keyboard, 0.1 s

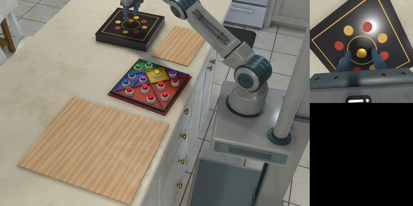R -123 999 1666, -15 98 16, 74 1 67, 50. Base. Camera 1096, 0 69 72, 100 0 0

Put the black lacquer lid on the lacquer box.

> f3
